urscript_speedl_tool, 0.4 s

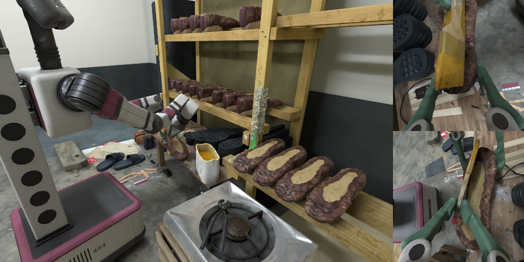R -147 471 1050, -56 79 26, 82 47 34, 6. L -175 521 1161, 43 83 -35, -82 21 -53, 66. Camera 558, -1 40 92, 100 2 0

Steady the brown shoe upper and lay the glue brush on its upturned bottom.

speedl(in_tool([0.020, 0.004, 0.023, 0.00, 0.14, 0.00]), a=5) # right
rq_move(255) # right
speedl(in_tool([0.000, 0.000, 0.000, 0.00, 0.00, 0.00]), a=5) # left
rq_move(110) # left
